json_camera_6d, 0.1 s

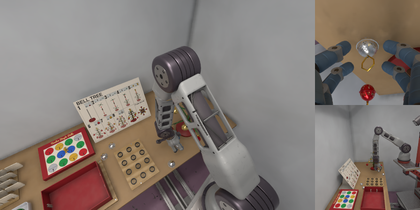R 123 238 944, 38 51 77, -23 -76 61, 46, tips 19 -31 146, 18 31 147, -18 31 146, -18 -31 146. Base. Camera 939, 0 -63 -78
{"arm": {"position": [0.123, 0.238, 0.944], "rotation": [-0.896, 0.410, 0.169, -0.232, -0.759, 0.609], "gripper": 0.046, "thumb": [0.019, -0.031, 0.146], "index": [0.018, 0.031, 0.147], "middle": [-0.018, 0.031, 0.146], "ring": [-0.018, -0.031, 0.146]}, "base": [0.000, 0.000, 0.000]}

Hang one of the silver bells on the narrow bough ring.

{"arm": {"position": [0.128, 0.251, 0.963], "rotation": [-0.897, 0.410, 0.169, -0.232, -0.759, 0.608], "gripper": 0.039, "thumb": [0.019, -0.027, 0.146], "index": [0.018, 0.026, 0.147], "middle": [-0.018, 0.027, 0.146], "ring": [-0.018, -0.026, 0.146]}, "base": [0.000, 0.000, 0.000]}
